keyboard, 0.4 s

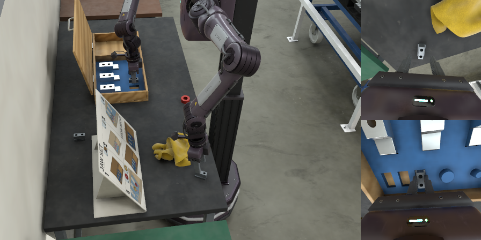R -171 1314 1635, 0 100 0, -16 0 99, 16. L 136 1276 1069, 16 99 -6, 34 0 94, 49. Base. Camera 1348, 3 70 72, 100 -5 0

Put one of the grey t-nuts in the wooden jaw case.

R> x16 L> d6 f36 s3
